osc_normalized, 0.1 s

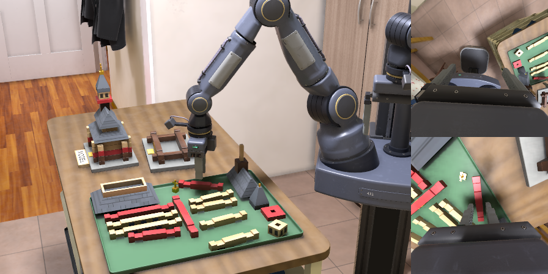R 183 -556 58, 0 0 -100, -100 -5 0, 28. L 373 -58 319, 0 0 -100, 0 -100 0, 110. Base. Camera 1584 -170 838, -88 -23 -42, -25 97 -1

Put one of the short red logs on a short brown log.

[0.002, 0.001, -0.021, 0.000, 0.000, 0.000, 0.49, 0.000, 0.000, 0.000, 0.000, 0.000, 0.000, -1.00, 0.000, 0.000, 0.000]
